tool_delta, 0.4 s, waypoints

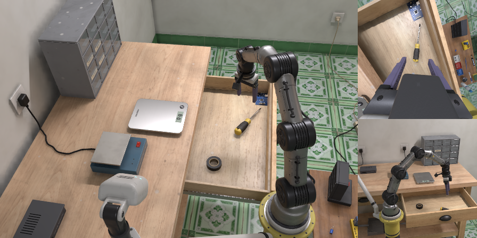R 217 1013 1033, 11 98 13, 78 -1 -62, 60. Camera 1215, -4 74 67, 100 6 0

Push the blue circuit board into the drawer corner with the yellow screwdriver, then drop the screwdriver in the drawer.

done
